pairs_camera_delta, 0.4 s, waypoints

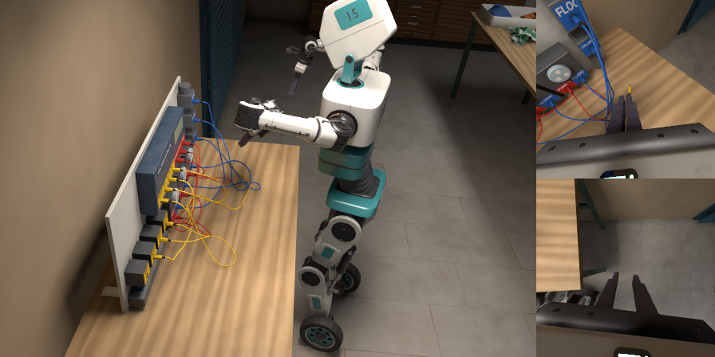R 117 -428 2417, -29 73 62, 26 -56 79, 32. L -106 -149 2060, -49 43 76, 64 -42 65, 4. Base. Camera 1274, 6 -80 -59

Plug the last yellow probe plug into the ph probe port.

R: position x=+0 y=+0 z=-1 | L: position x=-48 y=+61 z=+101 rotation rx=+3.3 ry=+6.4 rz=+8.9 grip=+28 | base forward=+0 left=+0 turn_left=+0.0
